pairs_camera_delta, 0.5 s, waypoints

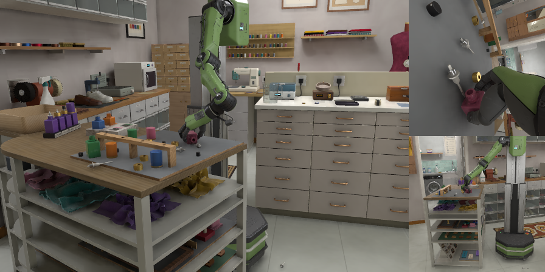R -54 6 1442, -21 63 75, -94 8 -34, 39, tips 15 20 124, 23 74 125, 6 74 125, -10 41 58. Base. Camera 1260, -2 -97 -24

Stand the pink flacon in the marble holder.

position x=-2 y=-45 z=-12 rotation rx=+4.2 ry=+4.0 rz=+3.9 grip=-15 thumb thumb_x=+0 thumb_y=+16 thumb_z=-3 index index_x=-1 index_y=-9 index_z=-2 middle middle_x=+0 middle_y=-8 middle_z=-2 ring ring_x=+0 ring_y=+1 ring_z=-2 | base forward=+0 left=+0 turn_left=+0.0
